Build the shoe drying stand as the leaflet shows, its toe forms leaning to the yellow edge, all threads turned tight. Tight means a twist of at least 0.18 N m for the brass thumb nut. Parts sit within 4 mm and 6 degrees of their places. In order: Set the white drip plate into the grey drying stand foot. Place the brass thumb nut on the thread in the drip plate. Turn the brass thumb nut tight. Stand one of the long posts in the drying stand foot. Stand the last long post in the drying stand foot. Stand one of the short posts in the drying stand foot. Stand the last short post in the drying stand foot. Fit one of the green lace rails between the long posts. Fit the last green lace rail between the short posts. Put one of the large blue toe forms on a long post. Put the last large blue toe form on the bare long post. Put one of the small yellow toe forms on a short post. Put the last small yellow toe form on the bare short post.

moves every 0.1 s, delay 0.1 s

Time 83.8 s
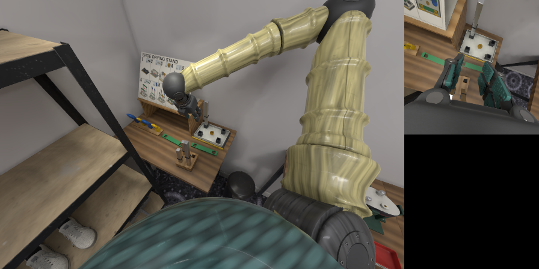C549 R488609374518588544592501462042e590517364 E475548

R483497449499498500500e469485501
R483502449e465486502
R485511453499499500500e461491504
R489519461e462497506
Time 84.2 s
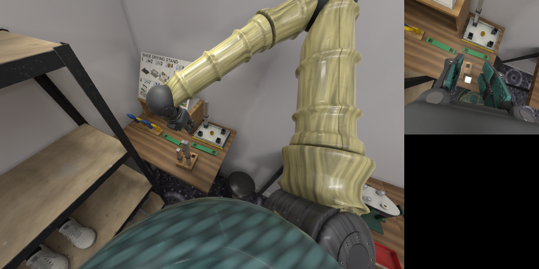C549 R481608351516588545593501464042e577510364 E475548

R493521476e472504508
R497520490499499500500
R500513497
R500504499
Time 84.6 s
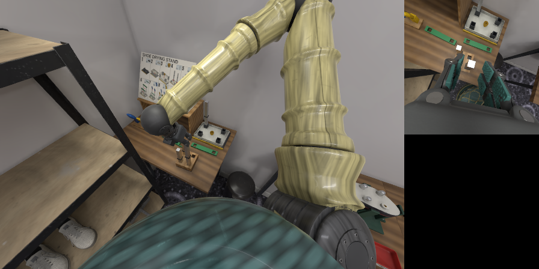C549 R479617342516588544594500465042e564510367 E475548

hold
hold
hold
hold
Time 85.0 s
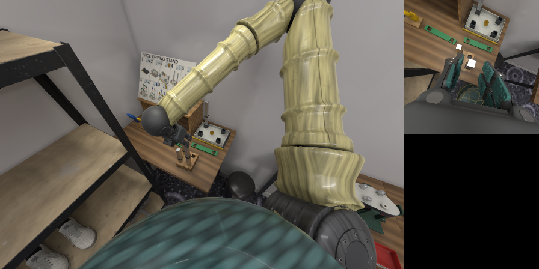C549 R479617342516588544594500465042e564511368 E475548

hold
hold
R501509502500501500500
R502518505
R503525508
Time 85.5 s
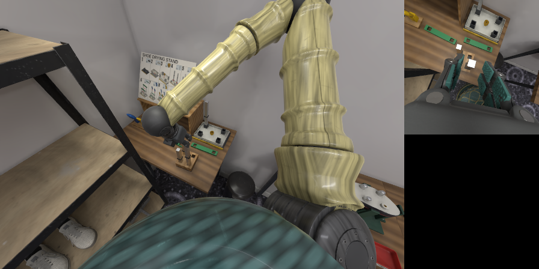C549 R479619343516588544594500465042e563512368 E475548

R503529509
R503526508
R502522506
R502518505
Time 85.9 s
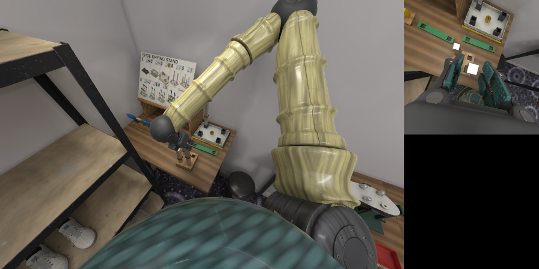C549 R480630346516588544594500465042e561518372 E475548

R502514504e498512505
R501508503e499508503
Re500503501
hold
